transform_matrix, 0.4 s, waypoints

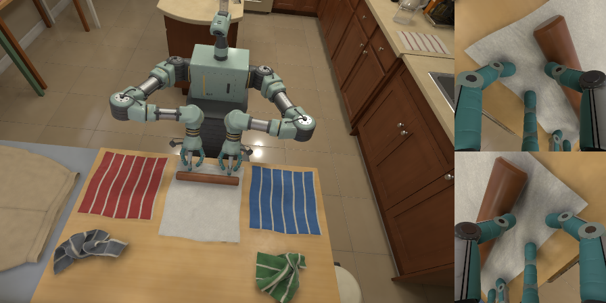R 466 -83 882, 51 0 -86, -86 0 -51, 44, tips 0 -29 147, 27 15 147, -26 16 147. L 469 95 883, 52 0 -86, 86 0 52, 44, tips 0 29 147, 26 -15 147, -26 -15 147. Base. Camera 1054 59 1848, -58 2 -82, -7 99 7
right matrix: -0.003 -0.859 0.512 0.466 -1.000 0.004 0.001 -0.083 -0.003 -0.512 -0.859 0.882; gripper: 0.044; thumb: 0.000 -0.029 0.147; index: 0.027 0.015 0.147; middle: -0.026 0.016 0.147
left matrix: 0.000 0.855 0.518 0.469 1.000 -0.001 0.002 0.095 0.002 0.518 -0.855 0.883; gripper: 0.044; thumb: 0.000 0.029 0.147; index: 0.026 -0.015 0.147; middle: -0.026 -0.015 0.147
base: 0.000 0.000 0.000

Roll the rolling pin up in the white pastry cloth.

right matrix: -0.004 -0.858 0.514 0.470 -1.000 0.004 -0.001 -0.085 -0.001 -0.514 -0.858 0.878; gripper: 0.051; thumb: 0.000 -0.030 0.147; index: 0.031 0.017 0.149; middle: -0.031 0.018 0.149
left matrix: 0.000 0.855 0.518 0.472 1.000 -0.001 0.002 0.094 0.002 0.518 -0.855 0.883
base: 0.000 0.000 -0.001
